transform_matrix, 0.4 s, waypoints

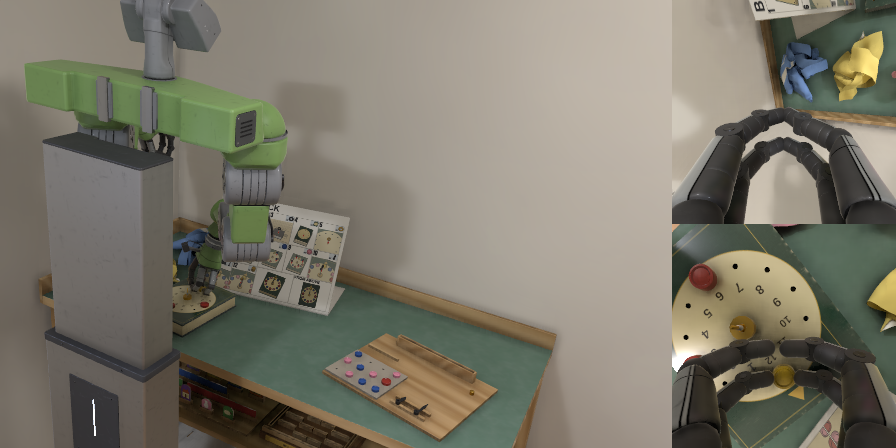R 404 193 845, -25 23 -94, 66 75 0, 3, tips 18 -15 127, 18 4 125, -18 17 129, -18 -18 129. L 528 426 1190, 52 1 -85, -84 17 -51, 0, tips 19 4 146, 18 -5 145, -18 -5 146, -18 4 146. Base. Camera -1028 -926 1816, 84 40 -37, 46 -88 9
right matrix: -0.705 0.663 -0.252 0.404 0.623 0.749 0.227 0.193 0.339 0.003 -0.941 0.845; gripper: 0.003; thumb: 0.018 -0.015 0.127; index: 0.018 0.004 0.125; middle: -0.018 0.017 0.129; ring: -0.018 -0.018 0.129
left matrix: -0.139 -0.841 0.523 0.528 -0.986 0.167 0.006 0.426 -0.092 -0.515 -0.852 1.190; gripper: 0.000; thumb: 0.019 0.004 0.146; index: 0.018 -0.005 0.145; middle: -0.018 -0.005 0.146; ring: -0.018 0.004 0.146
base: 0.000 0.000 0.000

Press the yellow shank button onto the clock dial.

right matrix: -0.704 0.662 -0.258 0.404 0.622 0.750 0.227 0.192 0.344 -0.001 -0.939 0.841; gripper: 0.007; thumb: 0.018 -0.017 0.128; index: 0.018 0.008 0.126; middle: -0.018 0.006 0.124; ring: -0.018 -0.006 0.124
left matrix: -0.139 -0.842 0.522 0.530 -0.986 0.167 0.006 0.426 -0.092 -0.514 -0.853 1.189; thumb: 0.019 -0.026 0.126; index: 0.018 0.034 0.116; middle: -0.018 0.034 0.116; ring: -0.018 -0.035 0.116
